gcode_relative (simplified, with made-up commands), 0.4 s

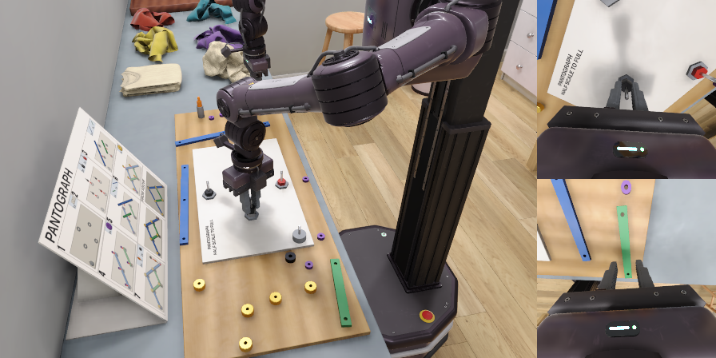R 371 -341 862, 0 0 -100, 14 -99 0, 33. L 466 153 832, 0 0 -100, -86 -50 0, 18. Base. Camera 540 924 1541, -12 -77 -63, -98 18 -3

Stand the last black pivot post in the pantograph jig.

T1 G91 G1 X-1.0 Y-2.4 Z-15.3
T2 G91 G1 X0.3 Y0.0 Z-0.2 A0.0 B0.0 C0.0 S0.0
